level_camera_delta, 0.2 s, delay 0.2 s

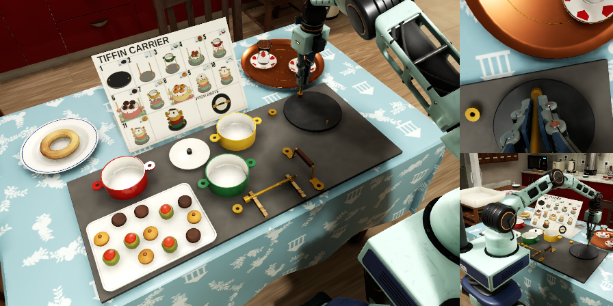R 222 729 935, -1 100 0, 84 1 54, 7. Base. Camera 829, -2 76 65, 100 2 0

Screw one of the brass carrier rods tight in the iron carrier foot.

R499500502500545500515 B500500500
